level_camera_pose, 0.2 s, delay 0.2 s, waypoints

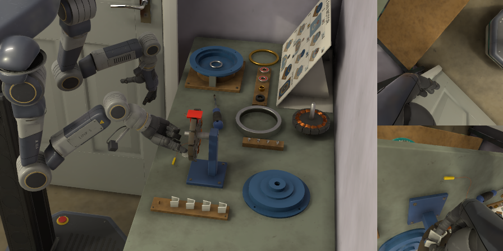R -18 1168 1390, 88 28 -39, 8 72 69, 6, tips 15 32 124, 16 59 125, 7 45 63, -10 43 56, -22 42 51. L -205 1340 1937, -67 68 31, -68 -72 12, 96, tips 15 12 123, 21 -106 124, 4 -106 125, -12 -107 122, -28 -104 102. Base. Camera 2082, 0 61 79, 100 0 0
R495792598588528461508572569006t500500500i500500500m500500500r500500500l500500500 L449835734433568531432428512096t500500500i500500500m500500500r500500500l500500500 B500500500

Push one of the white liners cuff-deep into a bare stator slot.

R496792597590524465508572569000t500503500i500498500l500500501 L449835734433568531432427512096
